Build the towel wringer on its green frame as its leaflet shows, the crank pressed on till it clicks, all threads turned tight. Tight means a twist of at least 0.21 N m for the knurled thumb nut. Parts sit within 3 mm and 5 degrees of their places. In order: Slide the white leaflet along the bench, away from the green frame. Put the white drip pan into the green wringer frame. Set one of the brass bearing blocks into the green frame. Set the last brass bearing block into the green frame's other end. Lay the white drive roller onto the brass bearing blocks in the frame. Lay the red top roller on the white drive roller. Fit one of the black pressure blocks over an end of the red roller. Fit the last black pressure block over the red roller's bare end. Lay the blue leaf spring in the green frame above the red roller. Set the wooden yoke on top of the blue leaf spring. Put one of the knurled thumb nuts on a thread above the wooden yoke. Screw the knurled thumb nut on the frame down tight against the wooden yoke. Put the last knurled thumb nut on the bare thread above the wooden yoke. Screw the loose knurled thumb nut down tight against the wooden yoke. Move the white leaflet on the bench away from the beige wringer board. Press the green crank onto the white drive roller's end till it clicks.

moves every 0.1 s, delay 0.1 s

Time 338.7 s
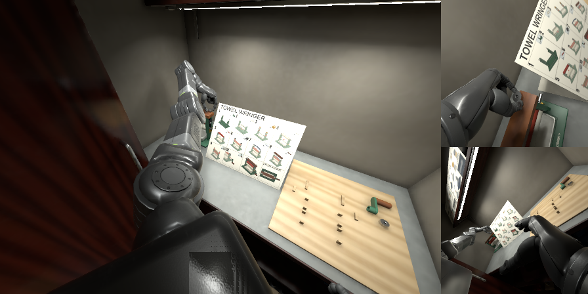C541 R549601248433494574574497567096t515488623i521606624m504606625r487607622l472604602e504624150 L488594439502600501403502478012t518473624i515436625m507455563r490457556l478458551e475561363 E563541

hold
hold
Lt499494499i501506499
Lt501500500i500499500
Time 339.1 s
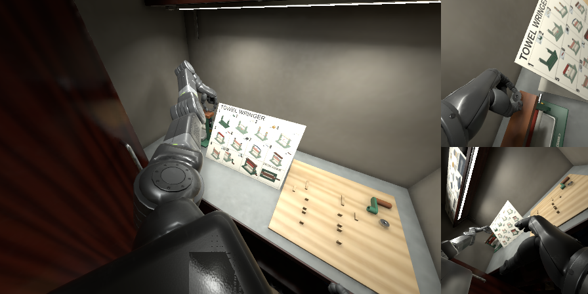C541 R549601248433494574574497567096t515488623i521606624m504606625r487607622l472604602e504624150 L488594439502600501403502478013t517474624i516435626m507455563r490457556l478458551e475561363 E563541

Lt501501500
Lt501501500i500498500
Lt500502500i500498500
Lt500503500i500497500
hold
Lt499501500i500497500m500501505r500500503l500502504
Lm500501506r500501504l500501503
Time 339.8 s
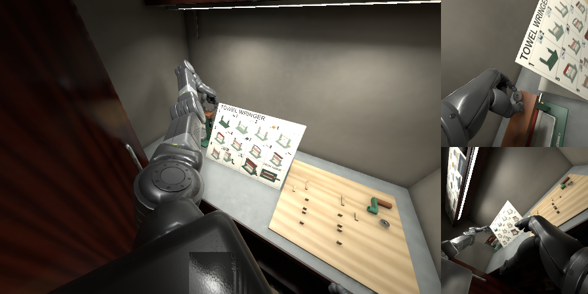C541 R549601248433494574574497567096t515488623i521606624m504606625r487607622l472604602e504624149 L488594439502600501403502477019t517477624i515431626m507455563r490457556l478458551e475560363 E563541

Lt498500500m499500506r500502507l501502506
L502499499500493501500m499500506r500501504
L502499499500484501500m500501505r500499503l500500503
L502500498500477500500m500500502r500500502l500500502
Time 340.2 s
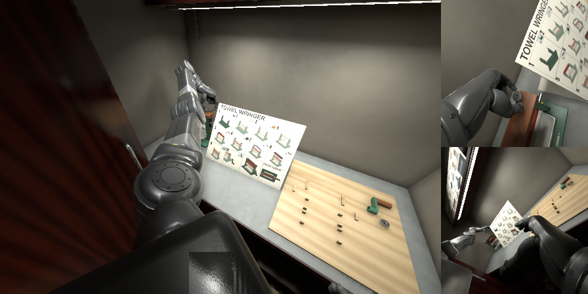C541 R549601248433494574574497567096t515488623i521606624m504606625r487607622l472604602e504624149 L488594439501600501404501472019t515477624i515429626m506456571r490459563l479461557e477566362 E563541

L501500498499474500500m500500502r500500502l500500502
L501499499499470500500
L501499500499460500500r500501501
L502499499500450500500r500501501
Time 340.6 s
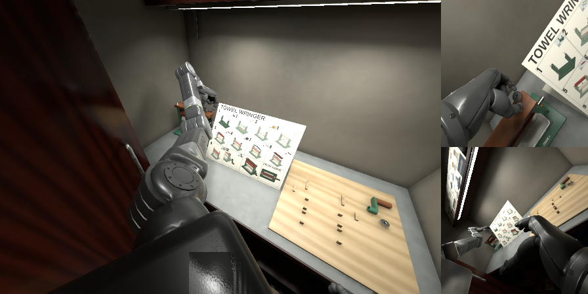C541 R549601248433494574574497567096t515488623i521606624m504606625r487607622l472604602e504624149 L488594439501600500422501438019t515477624i515429626m506457574r490459565l478460559e484580359 E563541

L502500499500445500500e532531485
L503499499499444501500
L502499500499445501500r500500501
L502498500499445501500
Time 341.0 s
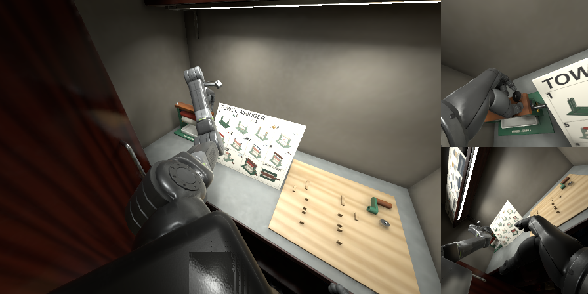C541 R549601248433494574574497567096t515488623i521606624m504606625r487607622l472604602e504624150 L488594439501600500484500401019t515477624i515429626m506457574r490460565l478460559e495590353 E563541

L502498500500444500500
L502498500500444501500
L502499500499445501500
L502498500499445501500
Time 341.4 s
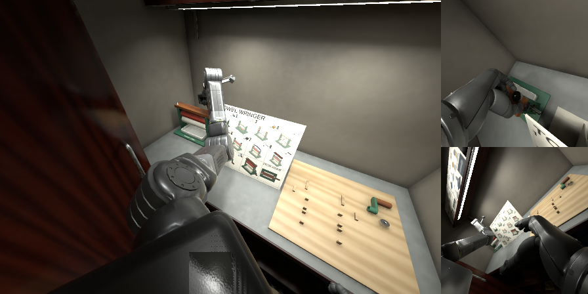C541 R549601248433494574574497567096t515488623i521606624m504606625r487607622l472604602e504624150 L487594439502600501557500418019t515477624i515429626m506457574r490460566l478460559e503587353 E563541

L502498500499448501500
L501498500500453501500
L500498499500470501500
L500498499500487500500
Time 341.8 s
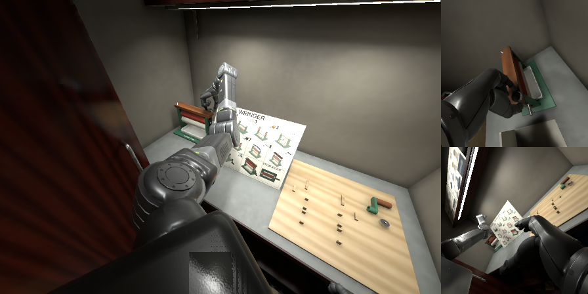C541 R549601248433494574574497567096t515488623i521606624m504606625r487607622l472604602e504624150 L488594439501600501596499472019t515477624i515429626m506457574r490460566l478460559e505572357 E563541

hold
hold
hold
Lt500495500i500505500
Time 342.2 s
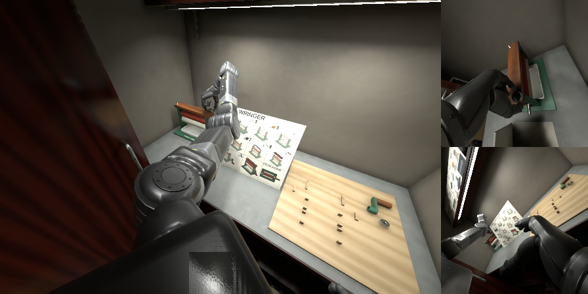C541 R549601248433494574574497567096t515488623i521606624m504606625r487607622l472604602e504624150 L488594439501600500597499477019t515477624i515429626m506457574r490460566l478460559e505570358 E563541

hold
Li500506500
Lt500499500i500506500
Lt500497499i500504499
Lt501492498i501508497m500500498r500500498l501500499
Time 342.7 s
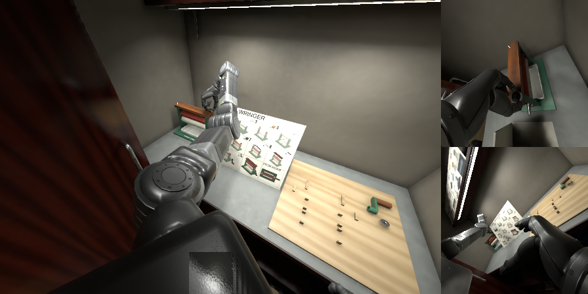C541 R549601248433494574574497567096t515488623i521606624m504606625r487607622l472604602e504624150 L488594439501600500597499476013t515474624i515434626m506456574r490460566l478460559e505570358 E563541

Lt501487497i502512496m500500497r500500497l501500497
hold
L501499499500510500500t500487497i501512497m500500497r500500497
L501499499500527500500t501487497m500500497r500500497l500500498
L501499499501543500500i502513496m500500497l500500498
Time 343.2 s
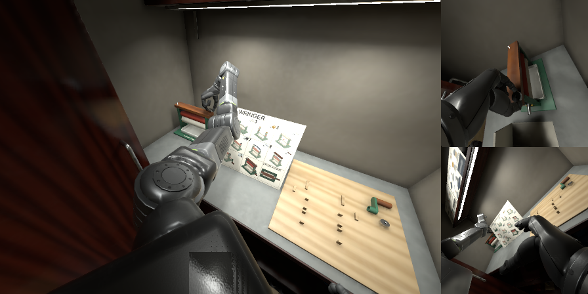C541 R549601248433494574574497567096t515488623i521606624m504606625r487607622l472604602e504624149 L488594439501600500595499468012t516472624i515435625m506456570r490460563l479460556e506576356 E563541

L501499499501551501500i502514496m500500497r500500497l500499498
L501499499501554501500m500500497l500499498
L501499499500555501500t500487496m500500497r500499497l500499498
L501499500500556500500m500500497l500499498
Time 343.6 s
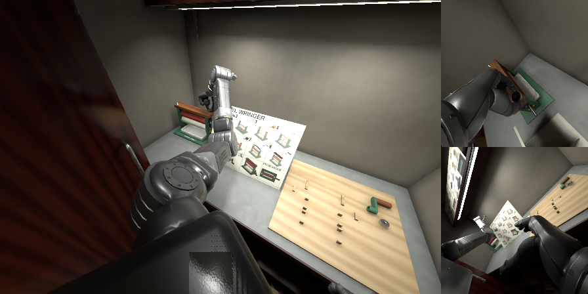C541 R549601248433494574574497567096t515488623i521606624m504606625r487607622l472604602e504624150 L488594439501600500553500415011t516472624i515435625m506456566r490460559l479459553e502589352 E563541

L501499500501556500500
L500499500501555500500t499487496m500499498r500499498l500499498
L501499500501555500500
L501499500500556500500
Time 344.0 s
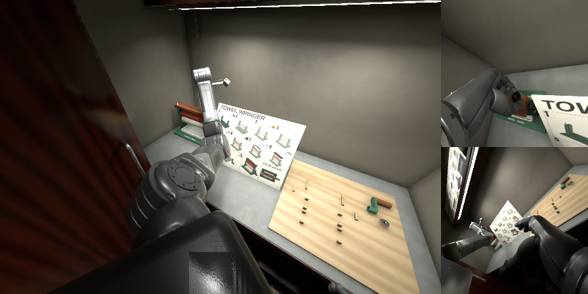C541 R549601248433494574574497567096t515488623i521606624m504606625r487607622l472604602e504624150 L488594439501600500480500402012t516473624i515436625m507456564r490459557l478458551e493588355 E563541

L501499500500556500500t499486496i502512496r499499499
L500499500500553500500
L501499500501543499500
L501498500500534499500
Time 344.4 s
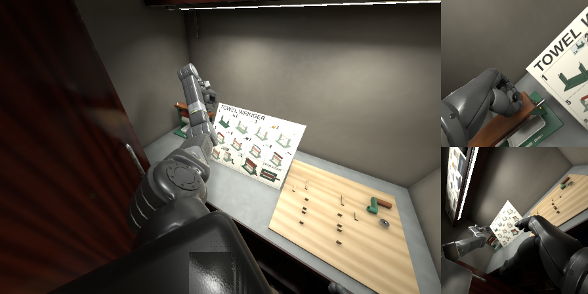C541 R549601248433494574574497567096t515488623i521606624m504606625r487607622l472604602e504624150 L488594439500600500419500441012t517473624i515436625m507455563r490458556l478458551e481576361 E563541

L501498500500529500500t497486496r500499500
L501499499500524500500
L500499499500515500500
hold
